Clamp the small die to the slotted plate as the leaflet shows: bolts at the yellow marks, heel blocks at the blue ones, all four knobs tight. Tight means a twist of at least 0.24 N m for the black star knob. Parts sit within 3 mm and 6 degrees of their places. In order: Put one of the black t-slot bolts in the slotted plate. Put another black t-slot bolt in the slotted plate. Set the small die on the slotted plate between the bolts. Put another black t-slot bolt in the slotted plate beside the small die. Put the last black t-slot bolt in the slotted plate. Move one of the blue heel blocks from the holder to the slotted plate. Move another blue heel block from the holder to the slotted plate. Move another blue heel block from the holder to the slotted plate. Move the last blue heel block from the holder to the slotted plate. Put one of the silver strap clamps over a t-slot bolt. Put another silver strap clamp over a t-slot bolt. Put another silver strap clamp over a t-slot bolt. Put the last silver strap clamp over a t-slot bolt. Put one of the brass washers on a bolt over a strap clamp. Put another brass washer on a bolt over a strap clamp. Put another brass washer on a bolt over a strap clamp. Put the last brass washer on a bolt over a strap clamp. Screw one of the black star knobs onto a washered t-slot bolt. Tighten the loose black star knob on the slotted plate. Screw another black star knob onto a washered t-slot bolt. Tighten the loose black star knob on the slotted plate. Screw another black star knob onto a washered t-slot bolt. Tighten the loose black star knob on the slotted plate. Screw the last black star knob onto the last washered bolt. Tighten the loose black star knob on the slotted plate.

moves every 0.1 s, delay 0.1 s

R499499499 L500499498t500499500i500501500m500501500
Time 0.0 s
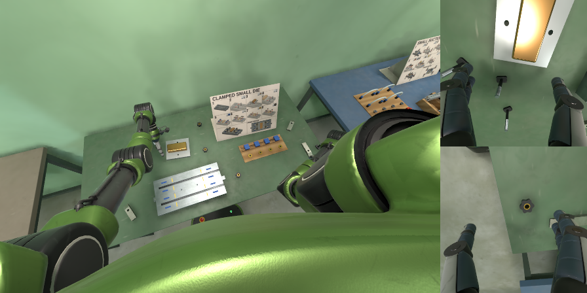C564 R638714318500600500475500597126t500425646i512574647m488574647e569651278 L410714358500600500525500403126t500575645i512426647m488426647e425627297

L498501504503500501500t500491500i500509500m500509500
L496503513508500502500t500488500i500512500m500512500
L494502516513498503500t500489500i500511500m500511500
L495497509517496504500t500489500i500511500m500511500
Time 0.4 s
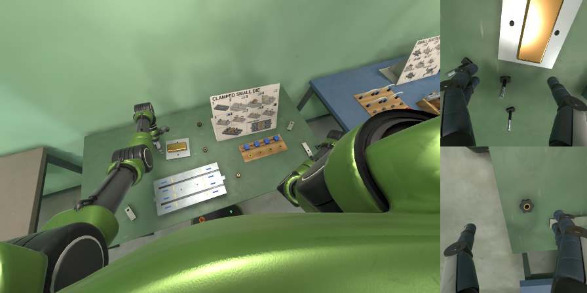C564 R638714318500600500475500597126t500425646i512574647m488574647e569651278 L409714361498600505525505403113t500566646i512436647m488436647e425627297

L491488498518486504500t500489500i500511500m500511500
L483479489519472503500t500489500i500511500m500511500
L474477486514458499500t500489500i500511500m500511500
L468482485505449494500t500489500i500511500m500511500
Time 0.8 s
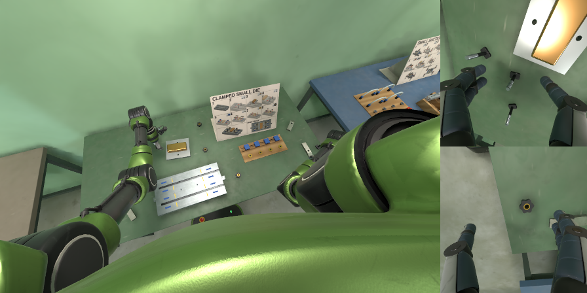C564 R638714318500600500475500597126t500425646i512574647m488574647e569651278 L405710362490596525544527414088t500553646i512448647m488448647e427638283

L466488487494446489500t500489500i500511500m500511500
L466493489484447485500t500489500i500511500m500511500
L467495490484447484500t500489500i500512500m500512500
L468496489489445488500t500488500i500512500m500512500
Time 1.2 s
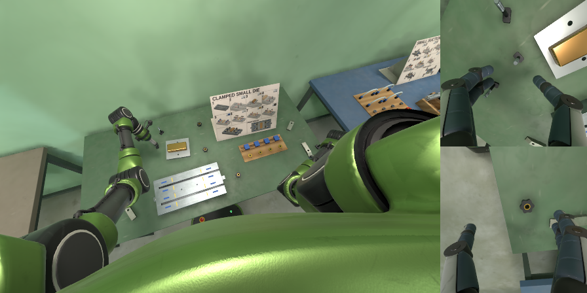C564 R638714319500600500475500597126t500425646i512574647m488574647e569651278 L393706358490599510590513458063t500541646i512460647m488460647e421639281

R500499498 L468497486496442493500t500488500i500512500m500512500
L468497484499441496500t500494500i500504500m500504500
L465498483501443497500t500490497i500508498m500508498
L462500483501446497500t500495500i500504500m500504500
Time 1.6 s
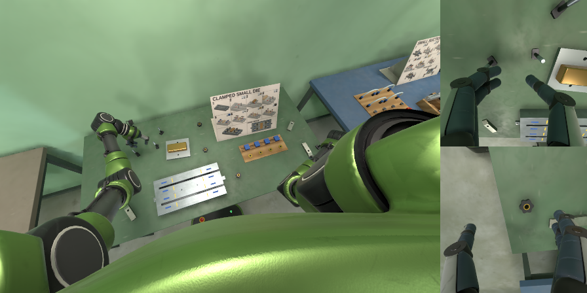C564 R638714318500600500475500597126t500425646i512574647m488574647e570651278 L382705353497600499596503526041t500529646i512471647m488471647e414638278

L464505485502454498500t500491498i500507499m500507499
L470509488501466499500t500481494i500515496m500515496
L481509492501479500500t500496499i500503499m500503499
Lt500505502i500499501m500499501
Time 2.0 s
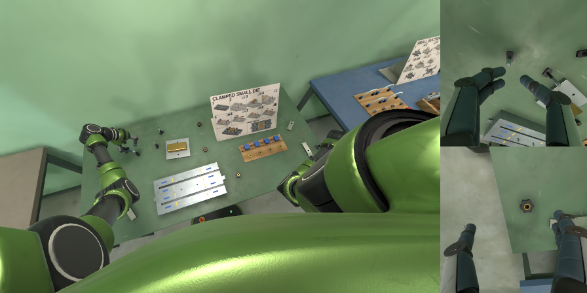C564 R638714319500600500475500597126t500425646i512574647m488574647e570651278 L370707349501600500570500571016t500515642i512482645m488482645e412641270

hold
Li500496502m500496502
L500499499
Li500499500m500499500
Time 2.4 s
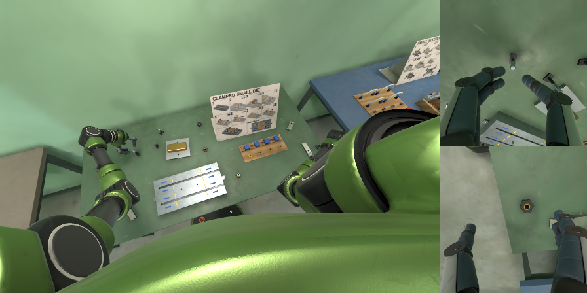C564 R638714318500600500475500597126t500425646i512574647m488574647e570651278 L369708348500600500566500575029t500524646i512478647m488478647e412642269

L499506499500502500500
L499515499500504501500t500499500i500501500m500501500
L499522498500504501500t500498500i500502500m500502500
L499524498500503500500t500494498i500504499m500504499
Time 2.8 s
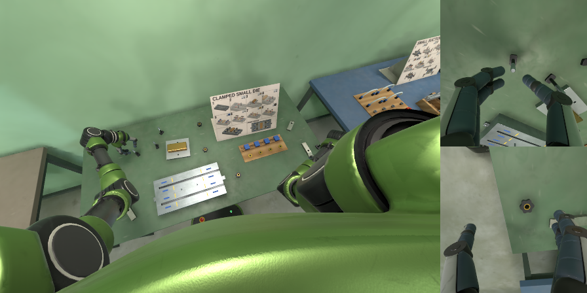C564 R638714318500600500475500597126t500425646i512574647m488574647e570651278 L369711348500600500568500573029t500524646i512477647m488477647e411641269

L499524499t500498500i500501500m500501500
L499523499t500496499i500503499m500503499
L500522499t500502501i500499501m500499501
L500522498t500498500i500502500m500502500
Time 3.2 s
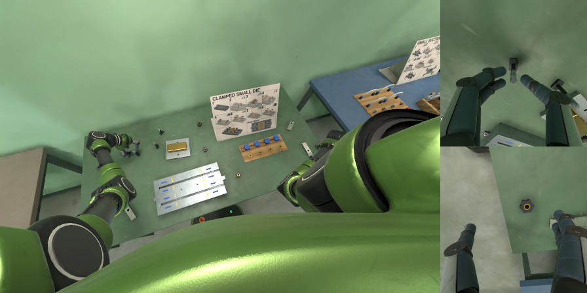C564 R638714318500600500475500597126t500425646i512574647m488574647e570651278 L368720348500600500570500572023t500520645i512480646m488480646e409640271

L501516498t500501500i500499500m500499500
L500508499t500497499i500502499m500502499
Lt500501500i500501500m500501500
L500500499i500500501m500500501
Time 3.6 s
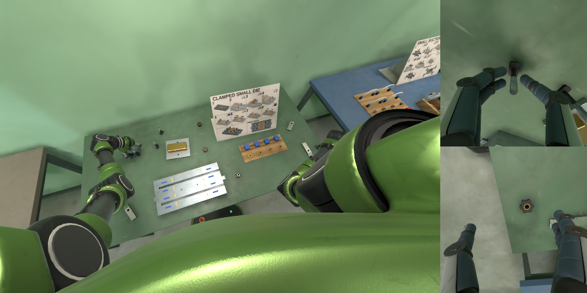C564 R638714318500600500475500597126t500425646i512574647m488574647e570651278 L368725348500600500570500572021t500519645i512481646m488481646e408638273

Lt500497501i500504501m500504501
hold
Li500506500m500506500
Lt500495500i500506500m500506500
Lt500495500i500506500m500506500
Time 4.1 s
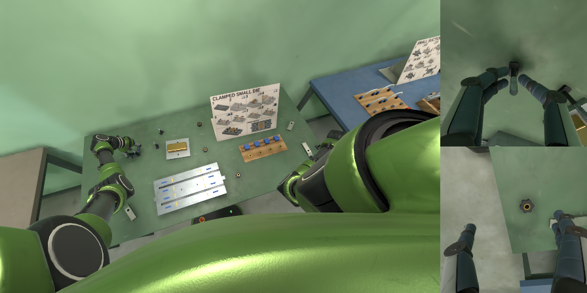C564 R638714318500600500475500597126t500425646i512574647m488574647e570651278 L368725348500600500570500572014t500516646i512485647m488485647e408638273

Lt500495500i500506500m500506500
Lt500495500i500506500m500506500
Lt500495500i500506500m500506500
Lt500498499i500503499m500502499
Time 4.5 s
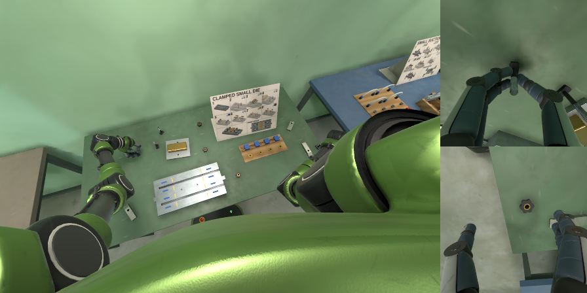C564 R638714318500600500475500597126t500425646i512574647m488574647e570651278 L368725348500600500570500572003t500511646i512490648m488492647e408638273

Lt500496497i500505497m500503498
Lt500493496i500507496m500504497
Lt500492496i500508496
Lm500503498
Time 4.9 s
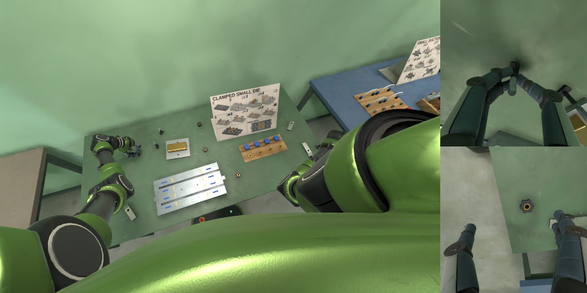C564 R638714318500600500475500597126t500425646i512574647m488574647e570651278 L369725348500600500570500572000t500510645i512491647m488496645e408638273

Lm500502499
Lt500494498
Li500509496
hold
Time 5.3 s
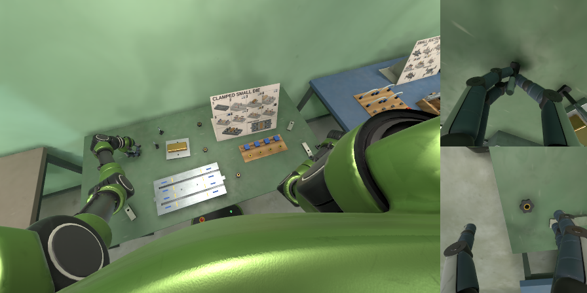C564 R638714318500600500475500597126t500425646i512574647m488574647e570651278 L368725348500600500570500572000t500509644i512490647m488498644e408638273

hold
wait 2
L500499498
hold
hold
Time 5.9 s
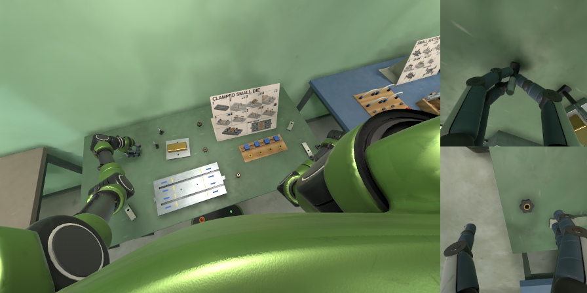C564 R638714318500600500475500597126t500425646i512574647m488574647e570651278 L368725348500600500570500572000t500509645i512490647m488498644e408638273

hold
L500488499
L502475498500503501500
L512460496500511501500
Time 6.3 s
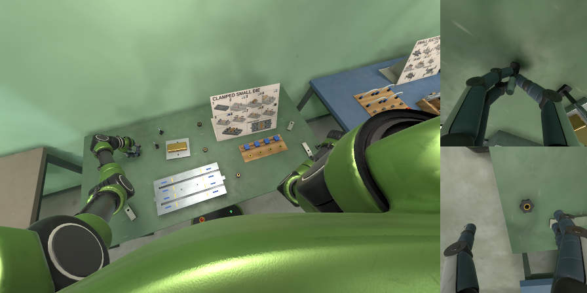C564 R638714318500600500475500597126t500425646i512574647m488574647e570651278 L369725348500600500570500572000t500509645i512490647m488498644e408638273

L526453491500520501500
L544457486500530500500
L559467481499537500500
L569479479499544501500
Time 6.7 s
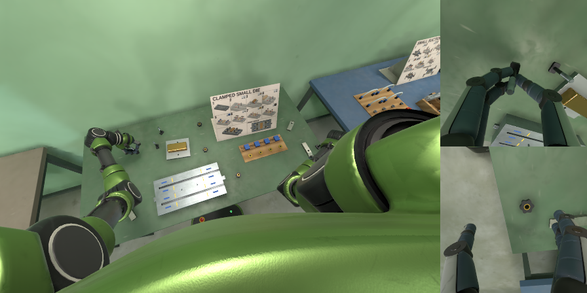C564 R638713318500600500475500597126t500425646i512574647m488574647e570651278 L376710345499600501583501556000t500509645i512490647m488498644e415644267

L573487478501549503500
L574494476509551508500
L574498475516551512500
L570500475520553516500
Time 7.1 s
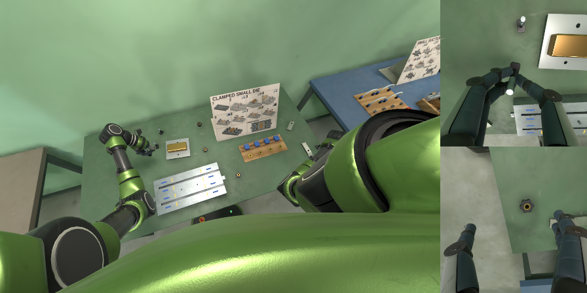C564 R638714318500600500475500597126t500425646i512574647m488574647e569651278 L401704338495600505600505503000t500509645i512490647m488498644e428650259

L564499477520555518500
L556500479517557519500
L549501482513559519500
L544501485509560520500
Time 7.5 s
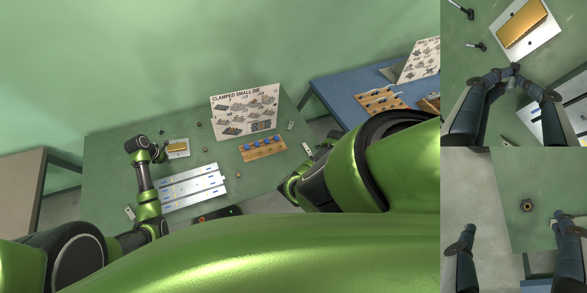C564 R638714319500600500475500597126t500425646i512574647m488574647e569651279 L423704331487593535578532446000t500509645i512490647m488498644e440655238

L541501486506560520500
L540500486503560520500
L539500486500560519500
L539499487497560519500t500495498i500510495
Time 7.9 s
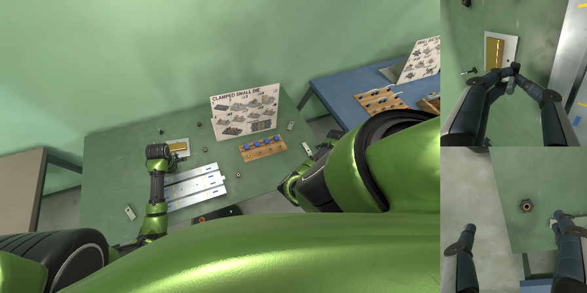C564 R638714319500600500475500597126t500425646i512574647m488574647e569651278 L439704327497586550513550414000t500509645i512490647m488498644e442655228

L539499487495560519500
L541499488493560519500
L544499488491560519500
L548499487488559518500
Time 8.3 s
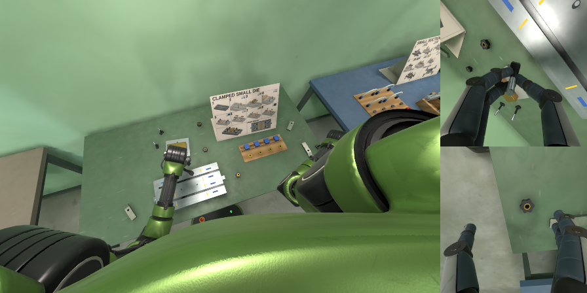C564 R638714319500600500475500597126t500425646i512574647m488574647e569651279 L454704323511590542441540430000t500509645i512491647m488498644e441655227

L552499485486559517500
L558499484483559515500
L563500482482559513500
L568501481485560511500
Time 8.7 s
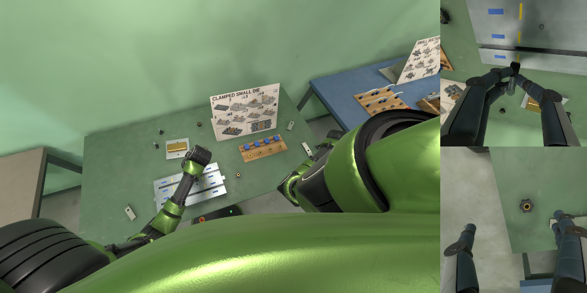C564 R638714319500600500475500597126t500425646i512574647m488574647e569651278 L472704317513598517402516486000t500509645i512491647m488498644e443655234

L571502479490560507500
L572505477495558503500
L570510477498555500500
L563519479499548499500
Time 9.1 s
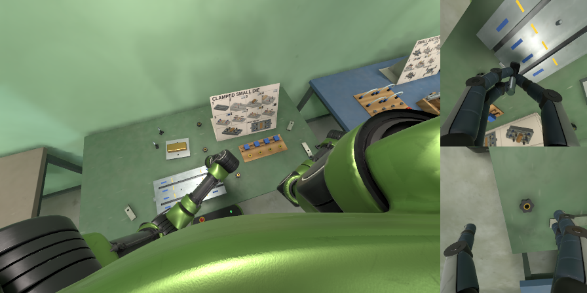C564 R638714319500600500475500597126t500425646i512574647m488574647e569651278 L497705310505600495416507554000t500509645i512491647m488498644e449654240

L553526483499540498500
L534530489499528498500
L517529494500518498500
L504520497
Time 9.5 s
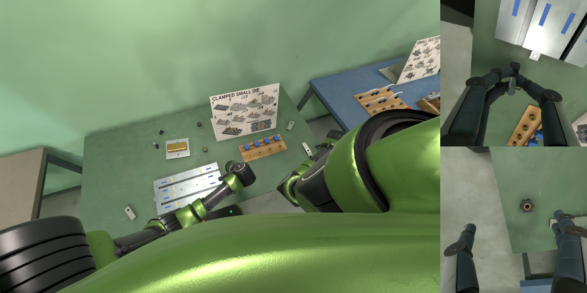C564 R638714319500600500475500597126t500425646i512574647m488574647e569651278 L516713304501600492454508588000t500509645i512491647m488498644e454653242

hold
L498502499
L499500499500500499500
hold
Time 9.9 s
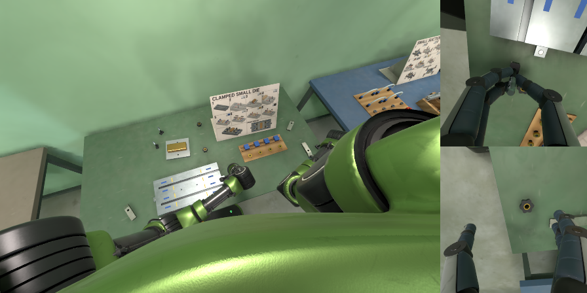C564 R638714319500600500475500597126t500425646i512574647m488574647e569651278 L518719304502600492461508592000t500509645i512491647m488498644e454654241

hold
L493502500499497504500
L487504500498495507500
L482503497498496506500
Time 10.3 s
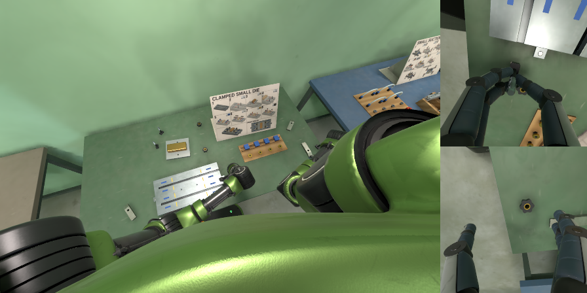C564 R638714319500600500475500597126t500425646i512574647m488574647e569651278 L516719304500600491459508591000t500509645i512491647m488498644e454653241

L481501495
L484500494
L489499495500500501500
L492499496
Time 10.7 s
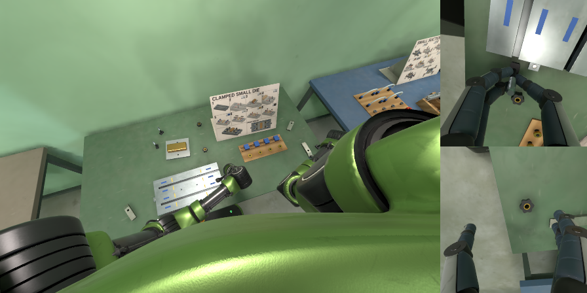C564 R638714319500600500475500597126t500425646i512574647m488574647e569651278 L511720303496599490456508590000t500509645i512491647m488498644e452654240

L494499497
L493500497
L493500497
L492500497
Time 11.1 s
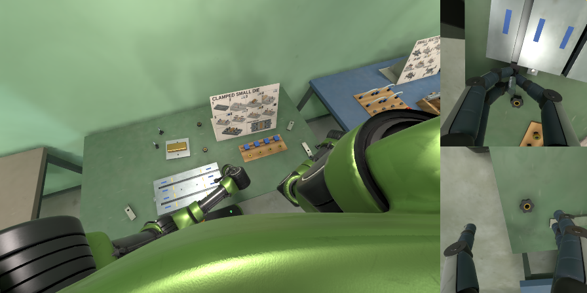C564 R638714319500600500475500597126t500425646i512574647m488574647e569651278 L508720302495599490456507590000t500509645i512491647m488498644e451654239

L493499497
hold
hold
hold
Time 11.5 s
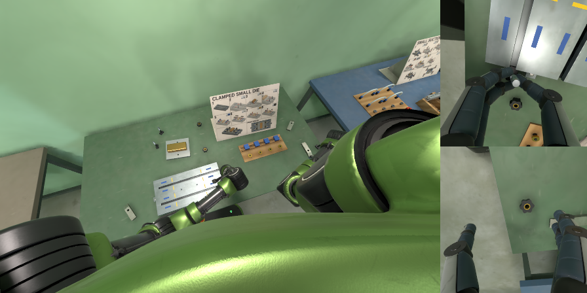C564 R638714319500600500475500597126t500425646i512574647m488574647e569651278 L507720301495599490456507590000t500509645i512491646m488498644e449654238

hold
L499501499
L499503499
hold
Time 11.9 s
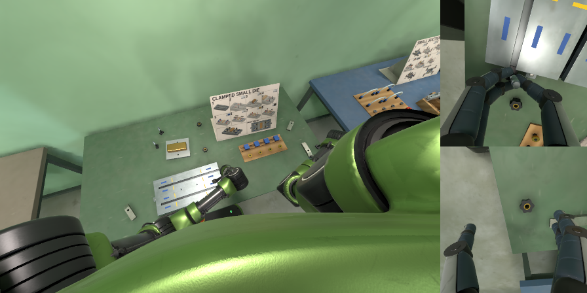C564 R638714319500600500475500597126t500425646i512574647m488574647e569651278 L506720301495599490456507590000t500509644i512491646m488498644e449654238

hold
hold
L495502498
L491502496
